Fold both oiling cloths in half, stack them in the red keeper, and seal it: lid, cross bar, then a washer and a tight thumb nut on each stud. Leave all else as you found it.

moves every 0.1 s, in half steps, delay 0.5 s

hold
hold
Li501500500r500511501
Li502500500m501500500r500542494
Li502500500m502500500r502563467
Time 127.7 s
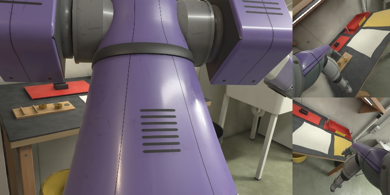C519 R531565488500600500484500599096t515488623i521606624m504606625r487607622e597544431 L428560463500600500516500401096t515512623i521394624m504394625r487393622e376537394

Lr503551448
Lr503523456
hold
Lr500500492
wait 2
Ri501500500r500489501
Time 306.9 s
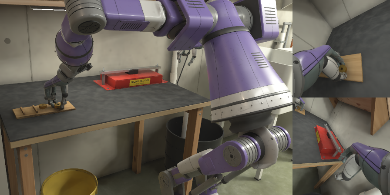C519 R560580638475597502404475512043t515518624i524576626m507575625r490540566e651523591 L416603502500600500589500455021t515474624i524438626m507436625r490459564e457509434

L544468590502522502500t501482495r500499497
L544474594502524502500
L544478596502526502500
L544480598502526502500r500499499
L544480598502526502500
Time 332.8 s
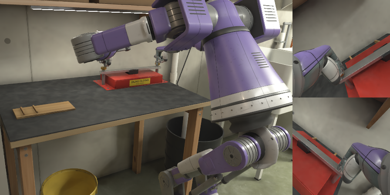C519 R519585635470594514431468565000t520542581i519540622m506544575r490540566e625537602 L451584595492594534545533417000t521456580i517448626m506456574r490460566e449542484

R516500518i499501500 L480502480i499500500
R515500510 L476500486t500499500i499500500
R515502507 L475500493i499498501
R519502504 L476500497i499496501
R518502498i500499500 L476500502i499494502
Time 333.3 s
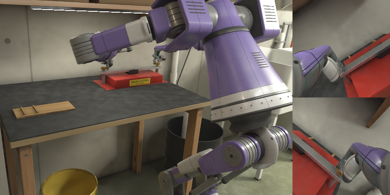C519 R518585641470594514431468565000t521543580i517550625m506544575r490540566e622536603 L453585591493594534545533417000t521457580i518456623m506456574r490460566e449542481

R517502492 L477500508i498492503e497490506
R515502488i500497499 L478498516i498491503
R510502485 L484498522i498490504
R506502481i501495498 L497498524i498490503
R502500478 L504498524
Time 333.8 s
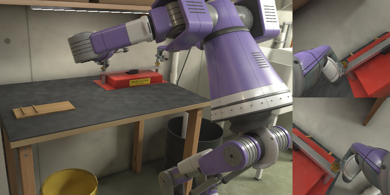C519 R522585643470594515431468565000t521544580i517550625m506544575r490540566e625535602 L448585587493594533545533417000t521458581i519461621m506456574r490460566e448540477

R495500474i501493498 L508500523i498491502
R487500473i501492498 L512500521i498492502
R479500472i501492497 L514500515
R473500471i501492498 L511498509i499497501
R471500469i502489496 L507498505i500503499
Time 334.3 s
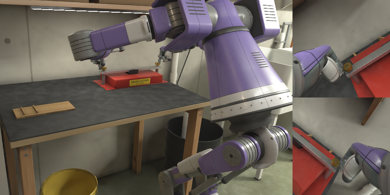C519 R526585641470594515431468565000t521544580i516554626m506544575r490540566e629535601 L444585591492594533546533417000t521456581i517452624m506456574r490460566e448539480

Ri502486495 L502500500i501505498
Ri502487495 Li501505499
Ri502487495 Li500503499
Ri502490496 Li500503499
Ri501496499 Li500499500
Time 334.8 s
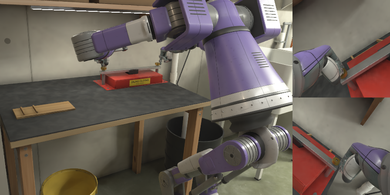C519 R527585639472594517433468567000t521544580i516553626m506544575r490540566e630536600 L447585596492594533545533417000t521456580i516446626m506456574r490460566e449540484

Ri499504502 L496502498
Ri499507503 L498502498i500498501
Ri499506502 Li500503499
Ri499507503
Ri498508503 Li500502500
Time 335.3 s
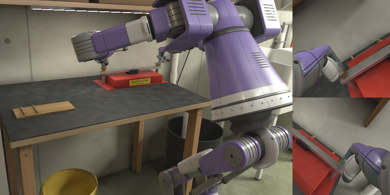C519 R523585635470594515431468565000t521544580i519540621m506544575r490540566e628537601 L447585595492594533546533417000t521456580i517450625m506456574r490460566e449541484

Ri498509504 L500500500i500502499
Ri498508503 Li501505499
R492498505i498508503e492494505 L506500501i501503499
R486500505i498511504 L514502501
R481500506 L518500498i500503499
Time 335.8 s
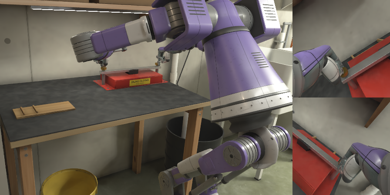C519 R523585635470594514431468565000t521544580i519541622m506544575r490540566e628537601 L446585595492594533546533417000t521456580i517450625m506456574r490460566e449541484

R481500510 L519500494i500504499
R486500518i497515505 L517502490i500504499
R490500523i497515504 L512502485i501507498
R497498524i497512503 L508502479
R500498522 L502502476
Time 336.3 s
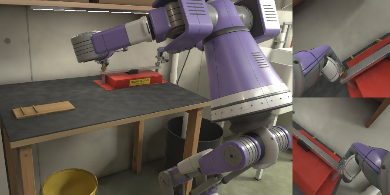C519 R521585635470594514431468565000t521543580i519540621m506544575r490540566e627536601 L448585595492594533546533417000t521456580i517449626m506456574r490460566e449541484

R504500518i499505501 L493502475i501510497
R506500516i500499500 L485502473i501511497
R509500513i501495499 L473502475i501510496
R511500511i501494498 L468504479
R515500507 L477500492i500501500
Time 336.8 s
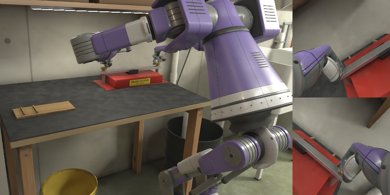C519 R518585639470594514431468565000t521544580i516554626m506544575r490540566e623537603 L452585593493594534545533417000t521456580i516445627m506456574r490460566e449542483

R521500504i500498499 L480500498i500499501
R520500498i500497499 L482498504i500499501
R515500492i501496499 L481498508i499495502
R513502489 L483498514i498493503
R510502485i501493498 L490498517i498493503
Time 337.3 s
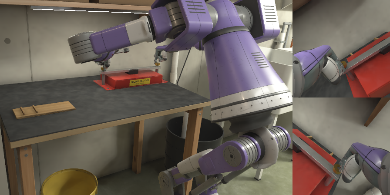C519 R520585643470594515431468565000t521544580i517551625m506544575r490540566e624536603 L449585587492594533546533417000t521456580i519460621m506456574r490460566e448540477

R508502481i501491497 L496500519i498494502e498496518
R502502478 L500500520
R493502475 L506498521i499496501
R487502473i501494498 L510498521i499497501
R479502472i501493498e488500503 L514500515i499498501
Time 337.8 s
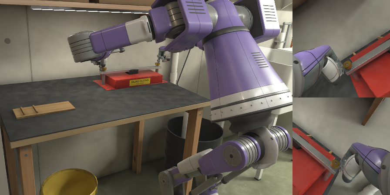C519 R525585642470594515431468565000t521544580i516554626m506544575r490540566e628535601 L444585589492594533546533417000t521457581i518457623m506456574r490460566e448539478

R471502471i501493498 L513502509i499497501
R470502483 L513502505i500502499
R477502496 L519502504i500504499
R480500504 L520500500i500503499
R483500508i499506502 L517500494
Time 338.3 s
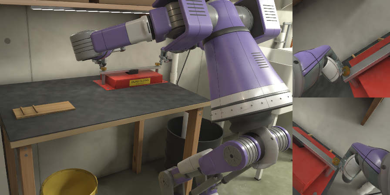C519 R527585639471594516432468566000t521544580i518545623m506544575r490540566e631536600 L445585594492594533545533417000t521456580i517450625m506456574r490460566e448540483

R485500512i499508503 L513500489
R486500518i498510504 L510502485i501505498
R492500523i498513506 L506502481i501508498
R501500526i497514506 L502502478i502511497
R507500527 L496500476i502514496
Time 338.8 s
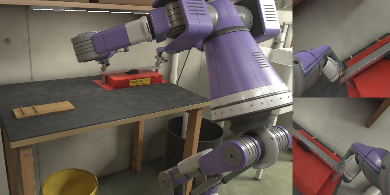C519 R520585635470594514431468565000t521543581i519537620m506544575r490540566e626537602 L449585595492594533545533417000t521456580i516447626m506456574r490460566e449541484

R513500525 L487502475i502517495
R514498515i499502501 L479502474i501517495
R513498509i500499500 L469502475i501514495
R515500507 L460504478i501512496
R514502503i500499500 L465502490i500503499
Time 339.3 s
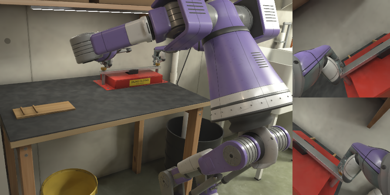C519 R517585639470594514431468565000t521544580i517549625m506544575r490540566e622537603 L452585592493594534545534417000t521456580i516439628m506456574r490460566e449541482

R516502498i501496499 L476502502i500501500
R517500494i501495499 L483500508
R515500488 L487500511i500501499
R510500485i501494498 L488500515i500499500
R505500487i501495498 L493498513i499499500
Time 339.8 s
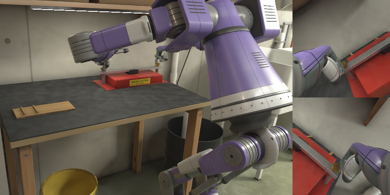C519 R521585643470594515431468565000t521544580i516553626m506544575r490540566e625536602 L448586587492594533545533417000t521456580i519461621m506456574r490460566e448540477

Ri501493498 L501498508i499498500
Ri501494498 Li499496502
Ri501492498 Li498494503
hold
Ri501492497 Li498495501
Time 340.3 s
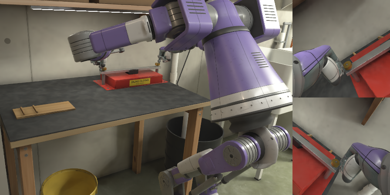C519 R525585641470594515431468565000t521544580i516553626m506544575r490540566e629535601 L444586589492594533546533417000t521457581i519461621m506456574r490460566e448539478

Ri501492497 Li498495501
Ri501492497
Ri501495498
Ri500498499 Li498496501
hold
